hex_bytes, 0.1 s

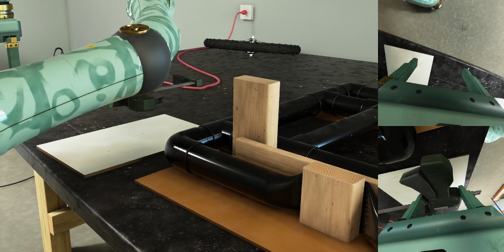R -136 239 953, -30 91 28, -72 -3 -69, 83. L -429 197 1041, 0 100 0, -67 0 74, 110. Camera 1141, 0 31 95, 100 1 0

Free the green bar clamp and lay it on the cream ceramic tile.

77C81D906800800800553801800800800800800000
